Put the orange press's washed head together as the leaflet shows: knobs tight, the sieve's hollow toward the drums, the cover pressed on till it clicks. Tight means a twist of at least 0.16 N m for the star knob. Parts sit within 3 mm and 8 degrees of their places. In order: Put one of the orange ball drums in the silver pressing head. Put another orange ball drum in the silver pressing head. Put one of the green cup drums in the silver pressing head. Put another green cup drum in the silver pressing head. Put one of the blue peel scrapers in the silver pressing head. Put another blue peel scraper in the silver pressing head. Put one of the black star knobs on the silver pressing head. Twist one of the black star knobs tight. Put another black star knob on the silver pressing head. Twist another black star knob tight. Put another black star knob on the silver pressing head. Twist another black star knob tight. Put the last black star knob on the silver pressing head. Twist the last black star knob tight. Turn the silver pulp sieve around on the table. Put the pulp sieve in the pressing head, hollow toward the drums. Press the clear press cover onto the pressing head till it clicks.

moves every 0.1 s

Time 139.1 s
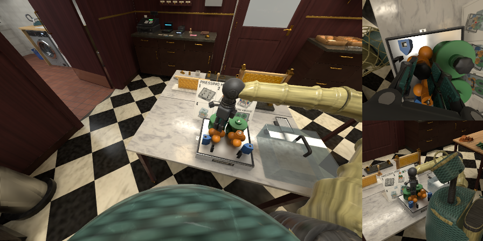C546 R553625361500600501572500570036e662559311

R501499499499550500500
R501499499499550500500
R500499499499550500500e500499500
R500499499500550500500
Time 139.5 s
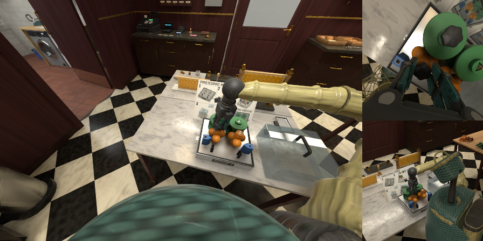C546 R553625361500600500600500500036e662559312

R500499499500550500500
R500499499500550500500e501500499
R500499499500550500500
R500499499500548500500
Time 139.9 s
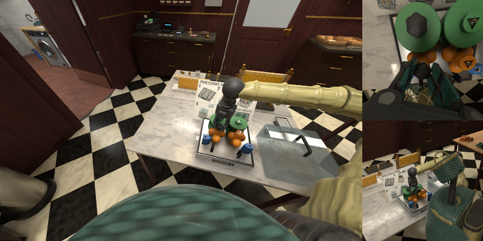C546 R553625361500600500572500431036e662558312

R500499499500545500500e500501500
R499499499500531500500
R499499499500512500500
hold
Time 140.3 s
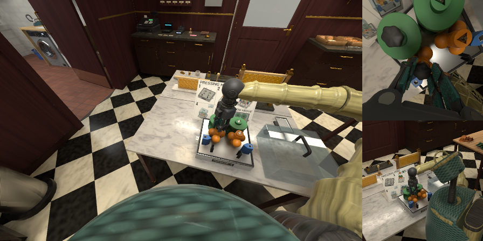C546 R553625361500600500534500406036e661558312

hold
R499499499500500500513
hold
hold
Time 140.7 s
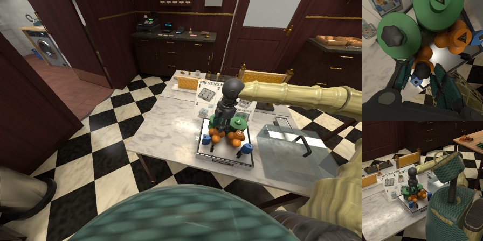C546 R553625361500600500534500406049e662558312

hold
R500500500500494500500
R500500500500477500500
R500500500500461500500
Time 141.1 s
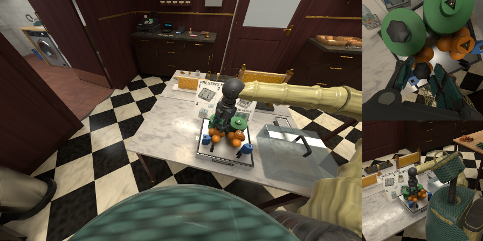C546 R553625361500600500555500417049e662558312

R499500500500454500500
R499500500500451500500e499504501
R499500500500451500500
R500500500500451500500
